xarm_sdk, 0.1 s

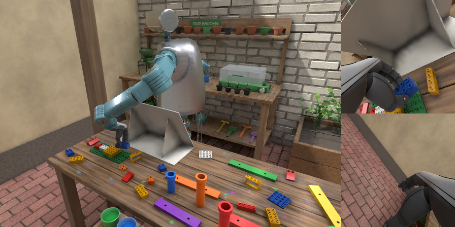R 98 -581 215, 0 0 -100, 97 -25 0, 96, tips 15 -12 123, 21 106 124, 4 106 125. L 277 436 92, 0 0 -100, 21 98 0, 25, tips 15 -26 124, 23 -66 125, 7 -66 125. Base. Camera -31 1360 654, 7 -92 -40, -100 -6 -2
right.set_servo_cartesian([98.3, -580.6, 215.4, -179.9, 0.2, 75.5])
right.set_gripper_position(850)
right.move_thumb(15.0, -12.0, 123.1)
right.move_index(21.2, 105.7, 124.2)
right.move_middle(4.0, 106.3, 125.3)
left.set_servo_cartesian([277.4, 436.0, 92.1, 179.8, 0.2, 168.1])
left.set_gripper_position(222)
left.move_thumb(15.5, -26.2, 123.8)
left.move_index(23.1, -66.4, 125.4)
left.move_middle(7.0, -66.2, 125.2)
base.move(0.0, 0.0, 0.0)

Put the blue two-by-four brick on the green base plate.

right.set_servo_cartesian([98.3, -580.5, 215.2, -179.9, 0.2, 75.5])
left.set_servo_cartesian([290.3, 428.7, 82.1, 179.8, 0.2, 158.6])
left.set_gripper_position(91)
left.move_thumb(19.4, -63.0, 107.9)
left.move_index(20.8, -47.3, 119.0)
left.move_middle(5.6, -47.3, 117.0)
base.move(-0.1, 0.1, 0.0)
